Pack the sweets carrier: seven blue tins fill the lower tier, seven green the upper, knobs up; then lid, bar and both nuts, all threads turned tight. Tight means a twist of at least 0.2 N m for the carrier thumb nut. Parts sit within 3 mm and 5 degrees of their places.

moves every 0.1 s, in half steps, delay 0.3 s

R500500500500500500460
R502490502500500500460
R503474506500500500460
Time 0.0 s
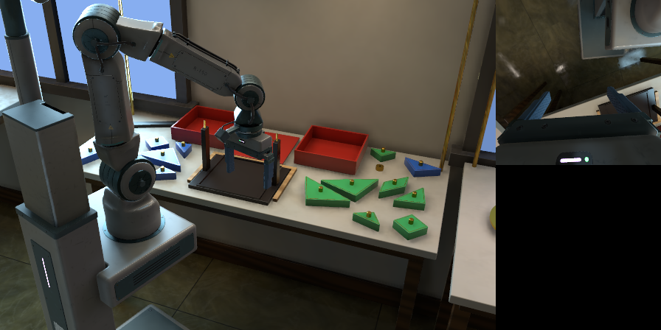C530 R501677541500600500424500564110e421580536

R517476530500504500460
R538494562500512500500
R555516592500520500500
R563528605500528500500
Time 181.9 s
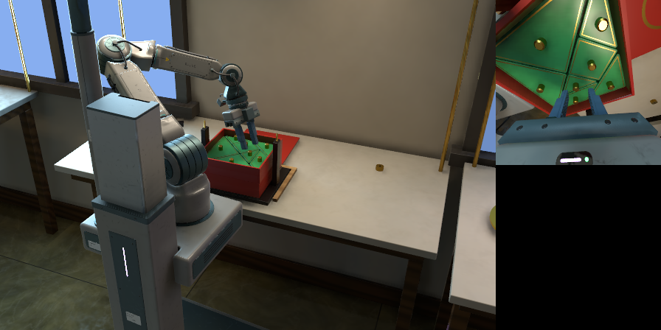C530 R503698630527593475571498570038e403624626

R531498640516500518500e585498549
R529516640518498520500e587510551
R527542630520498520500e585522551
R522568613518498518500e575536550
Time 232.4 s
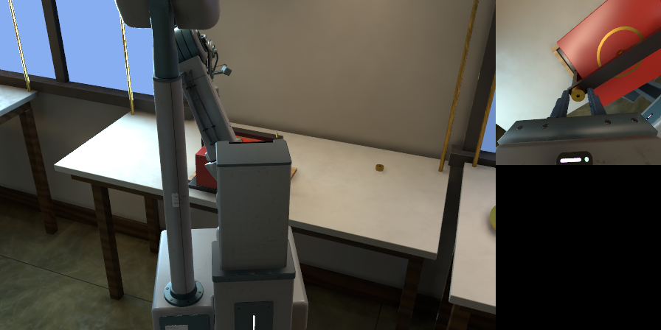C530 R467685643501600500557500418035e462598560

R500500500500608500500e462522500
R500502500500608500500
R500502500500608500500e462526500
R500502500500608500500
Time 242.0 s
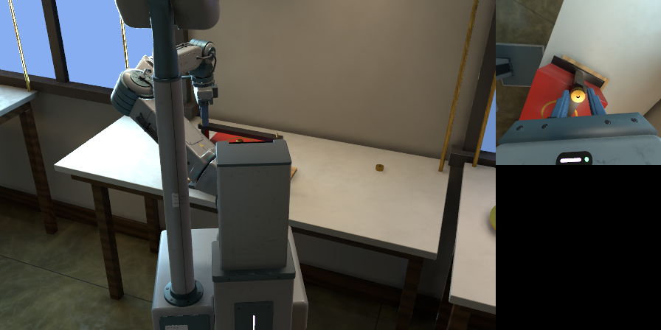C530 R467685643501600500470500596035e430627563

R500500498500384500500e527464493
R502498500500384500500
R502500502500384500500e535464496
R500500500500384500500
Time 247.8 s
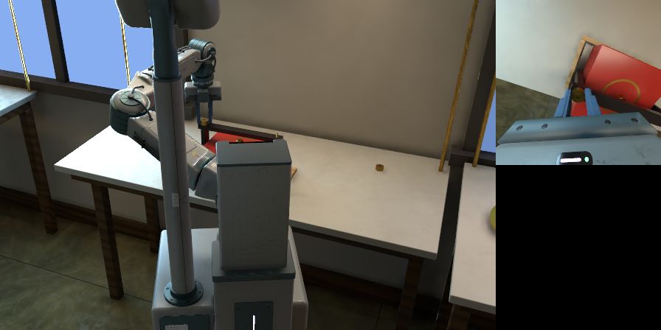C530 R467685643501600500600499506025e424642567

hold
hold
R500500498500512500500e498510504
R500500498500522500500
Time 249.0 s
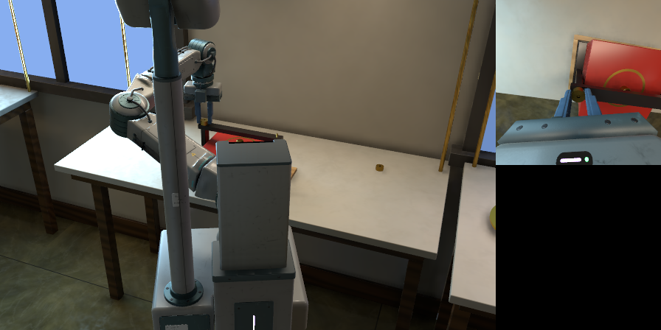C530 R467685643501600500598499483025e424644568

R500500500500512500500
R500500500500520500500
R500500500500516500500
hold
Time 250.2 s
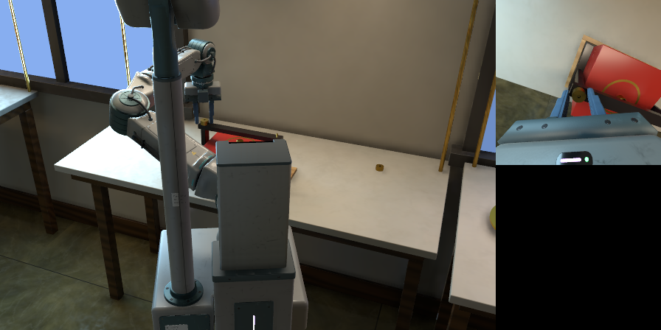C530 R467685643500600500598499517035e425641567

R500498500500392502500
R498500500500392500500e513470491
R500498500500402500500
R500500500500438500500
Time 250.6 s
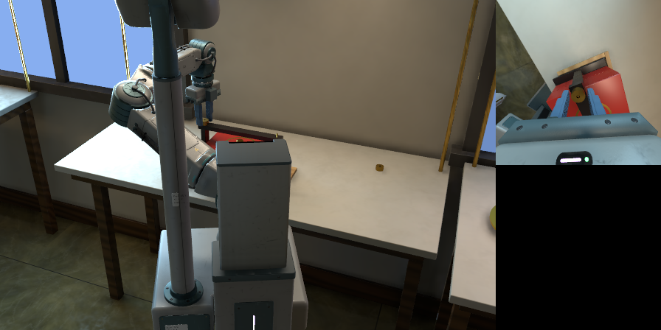C530 R467685643501600500556499583035e427634565

hold
hold
hold
R500500500500544500480e489520505
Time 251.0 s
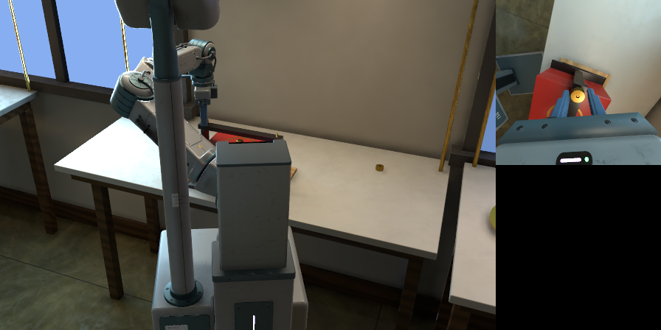C530 R467685643501600500493500600035e430628563

R500500500500588500500
R500500500500606500500e485536510
R500500500500608500500
R500500500500486500500e502494498
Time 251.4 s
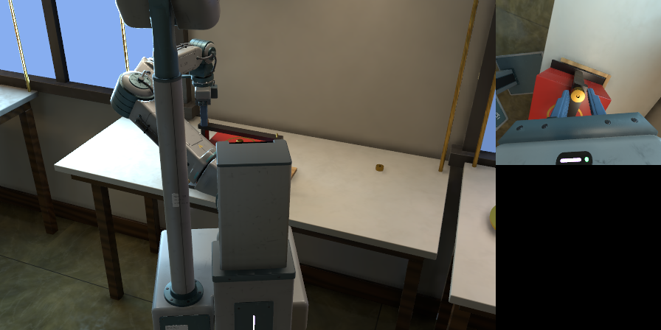C530 R467685643501600500504500600031e429630563

hold
hold
hold
hold
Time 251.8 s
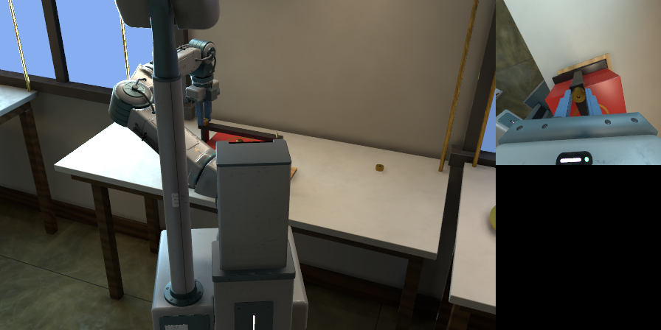C530 R467685643501600500547499588026e427634564

R502500500500516500500
R500500500500528500500
R500500500500524500500
hold
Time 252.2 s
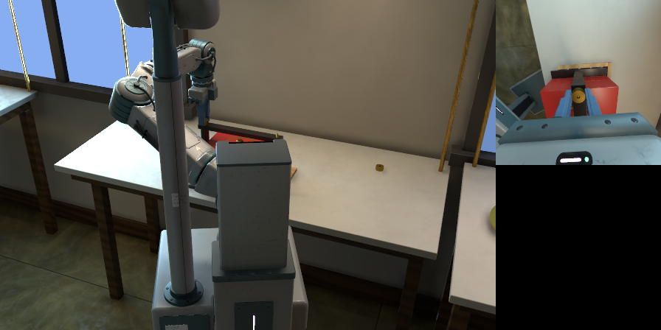C530 R467685643501600500536499593025e427632564

hold
R500500498500512500500
R500500498500522500500
R500500500500516500500
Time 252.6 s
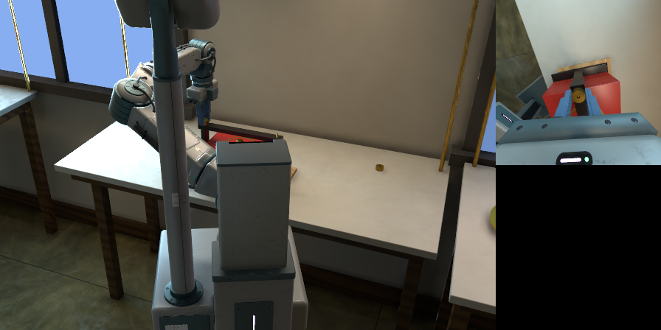C530 R467685643501600501549499587025e427633564

hold
hold
R500500500500512500500
R500500500500522500500e497512506
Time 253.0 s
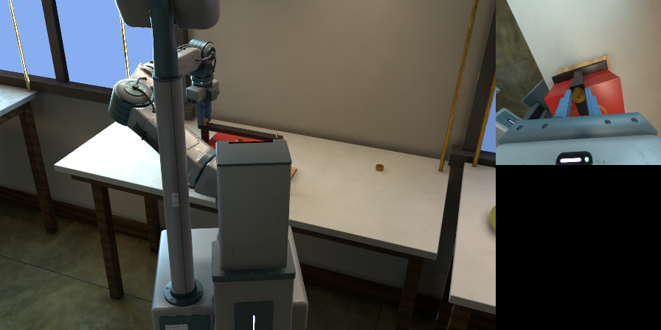C530 R467685643501600501557499582025e427634564

R500500500500516500500
R500500498500506500500
hold
hold
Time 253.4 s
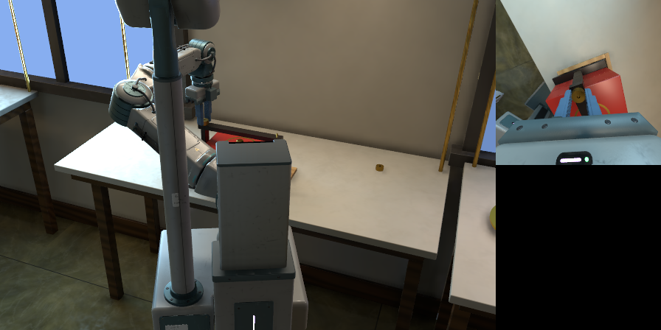C530 R467685643501600501563499577025e426635565

R500500498498512500500
R500500498498520500500
R500500498500516500500
hold
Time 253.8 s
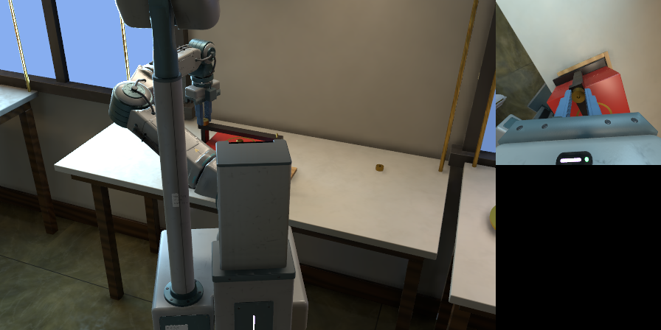C530 R467685643501600501566499575025e426635565

hold
R500500500500510502500
R500500500500520500500
R500500500500516500500
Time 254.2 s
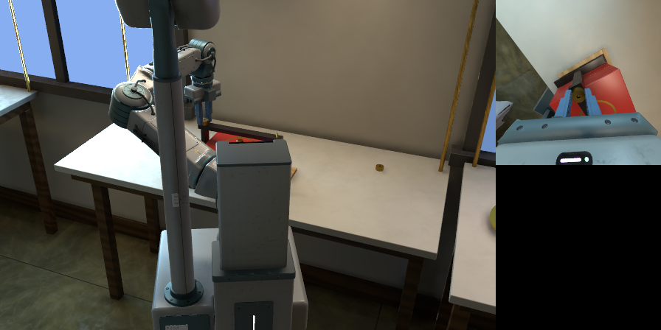C530 R467685643501600501573499569025e426636565

hold
hold
R500500498500502500510
hold
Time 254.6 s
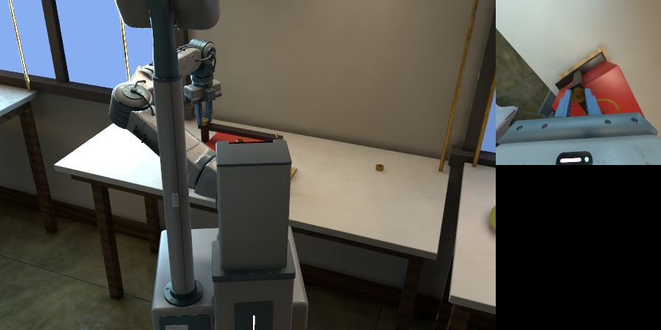C530 R467685643501600501579499562025e426636565

hold
hold
R502474500500500500507e504494502
R508448499500496500500e512480503
R532432499500486500500e527462509
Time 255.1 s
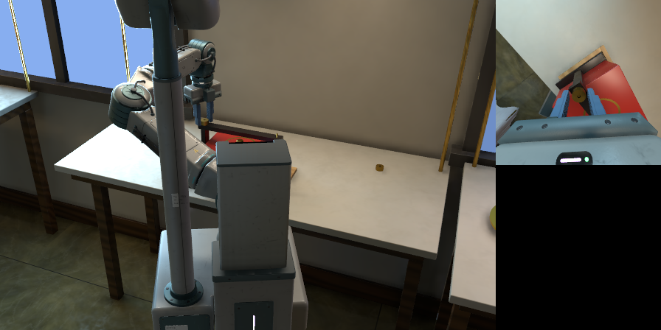C530 R467685643501600501579499561035e426636565

R562432503500474500500e542454519
R596458506498462502500e551458530
R620490507498454500500e558466542
R630518506500446500500e560474545
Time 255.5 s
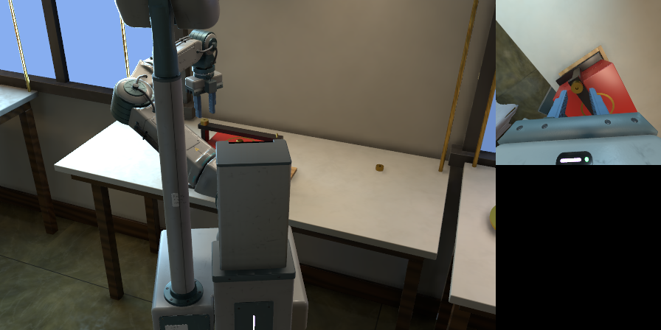C530 R469676643501600501576499565042e428632566

R630534506500440500500e561480547
R630542506500436500500e567484549
R632544506500432500500e575486548
R632544506502428500500e582488547
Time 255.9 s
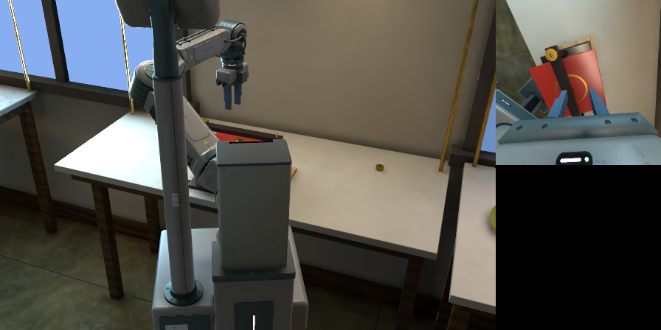C530 R493672644500600500550500586042e441624574

R630544506502426500500e587492547
R628544506500424498500e592498546
R628544506500422498500e598504545
R628544507502424500500e604508541
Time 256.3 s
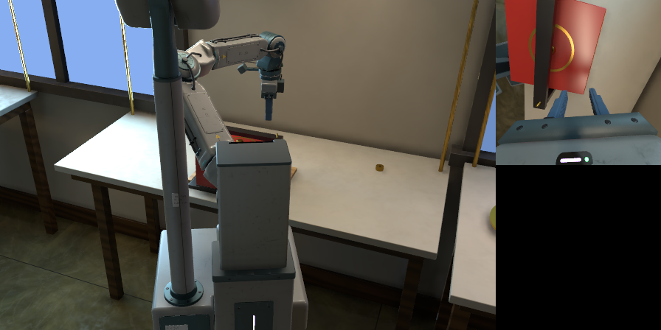C530 R522682645500600500502500600042e457621584

R630544506502426500500e609514538
R630544506500426498500e611522534
R630544506500428498500e613530530
R630544508502434500500e616536522
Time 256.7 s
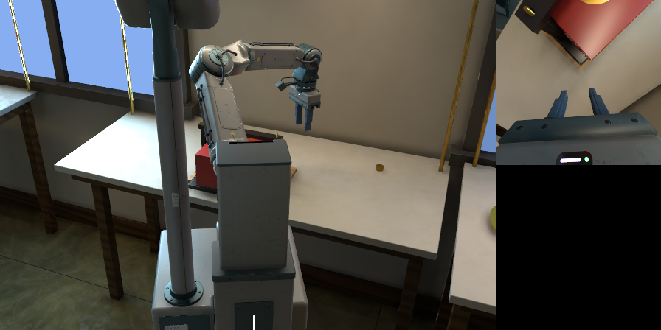C530 R550692646500600500448501585042e479622594

R630544508502438500500e621544517
R628544507500442500500e622552507
R626546505500448498500e623560501
R616548506502456498500e617568496
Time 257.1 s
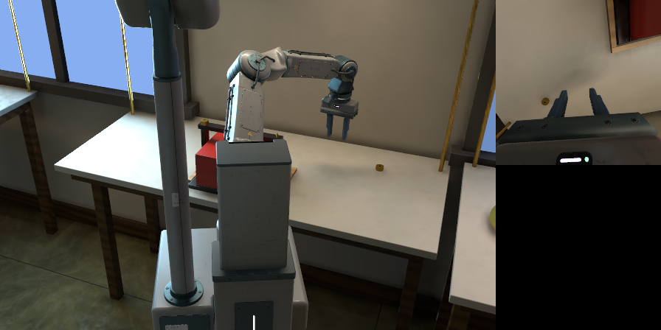C530 R578701646501600499412501547042e504628600

R600548507502466500500
R562544505502480500500
R530536503
R506518503500498498500
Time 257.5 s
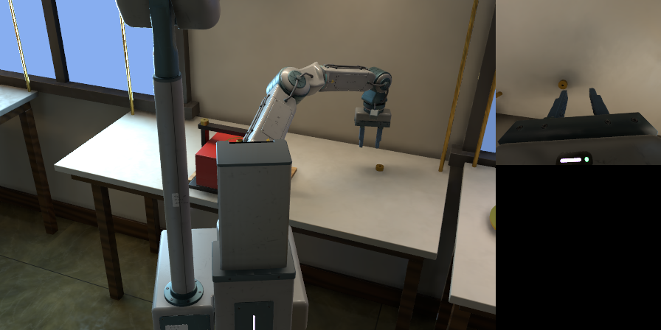C530 R605711647501600499400501509042e531641601

hold
hold
R498500502
R500504502
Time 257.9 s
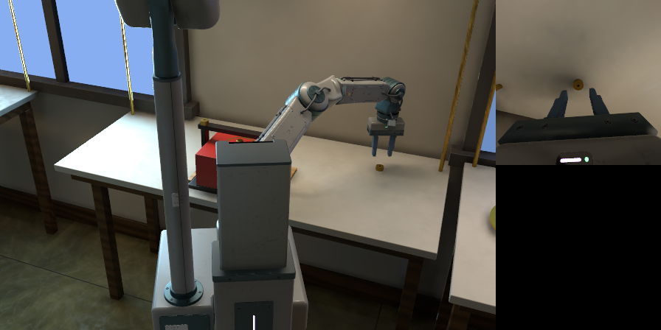C530 R614719648501600500400501500042e541649599

R500514500
R500524500
R500536502
R502544502
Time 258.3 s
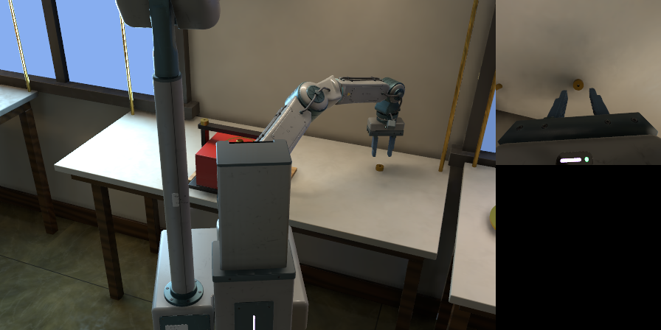C530 R614719648501600500400501500042e541649599

R500542500
R500534500
R500522502
R500514500
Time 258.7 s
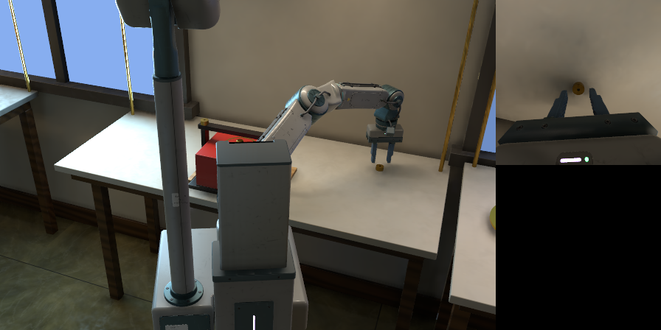C530 R615726648501600500400501500042e542653600

hold
hold
hold
R500500500500500500460
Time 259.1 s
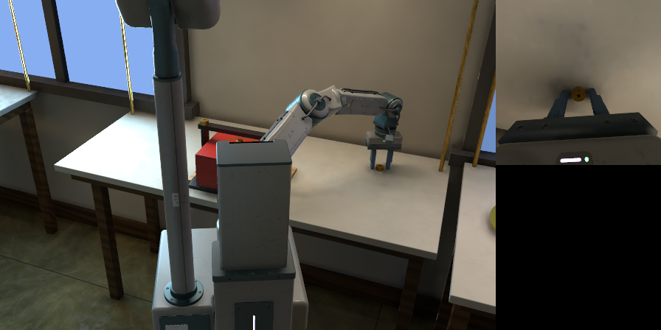C530 R615732648501600499400501500042e542655600

R500500500500500500460
R500500500500500500472
hold
hold
hold
